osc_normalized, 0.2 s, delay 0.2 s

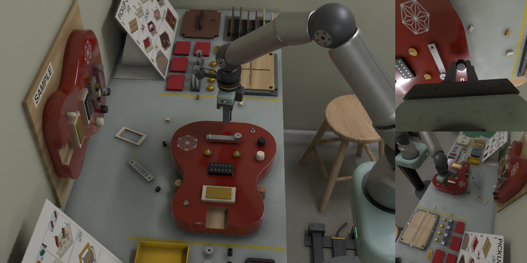R 501 -247 106, 0 0 -100, -13 -99 0, 22. Base. Camera 458 931 1207, 8 -70 -70, -100 -10 -2

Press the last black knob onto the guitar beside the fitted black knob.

[-0.160, 0.029, -0.053, -0.001, -0.002, -0.033, 1.00, 0.000, 0.000, 0.000]
